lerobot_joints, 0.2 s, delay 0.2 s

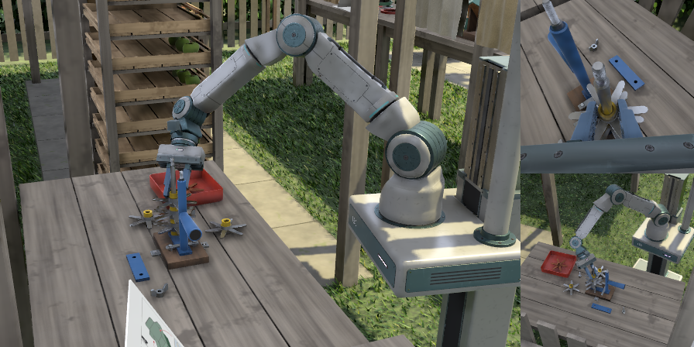R joints 44 48 17 87 36 61 57, 605 -165 136, 24 66 -71, 94 -35 0, 28. Torso joints 508. Camera 668 1321 791, -17 -91 -38, -98 18 1
{"j1.pos": 43.8, "j2.pos": 48.2, "j3.pos": 17.2, "j4.pos": 87.1, "j5.pos": 36.0, "j6.pos": 61.2, "j7.pos": 57.2, "grip.pos": 25, "t1.pos": 508.5}

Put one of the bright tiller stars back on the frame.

{"j1.pos": 43.9, "j2.pos": 48.1, "j3.pos": 17.3, "j4.pos": 87.2, "j5.pos": 36.0, "j6.pos": 61.1, "j7.pos": 57.1, "grip.pos": 41, "t1.pos": 508.2}
